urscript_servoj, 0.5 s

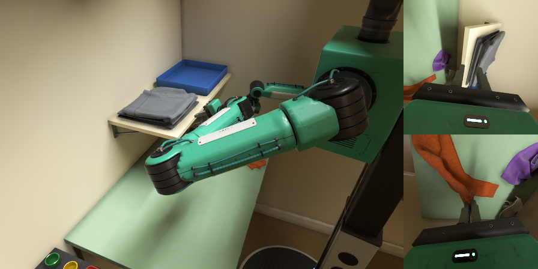R joints 7 43 -21 105 35 -82 82, 519 -371 192, 25 -2 -97, 80 57 19, 4. L joints 63 36 -92 131 3 -89 7, 531 76 416, 85 -11 -52, 53 9 84, 30. Torso joints 919. Base. Camera 63 836 953, 43 -71 -56, -85 -53 2
servoj([0.1253, 0.7451, -0.3742, 1.8402, 0.6057, -1.4238, 1.4263]) # right
rq_move(246) # right
servoj([1.0991, 0.6309, -1.6036, 2.2947, 0.0521, -1.5508, 0.1200]) # left
rq_move(186) # left
set_torso([0.919])
set_base([0.000, 0.000, 0.0000])

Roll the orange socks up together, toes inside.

servoj([0.1629, 0.6539, -0.3638, 1.7260, 0.4925, -1.4131, 1.5721]) # right
rq_move(247) # right
set_base([0.000, 0.000, -0.0003])
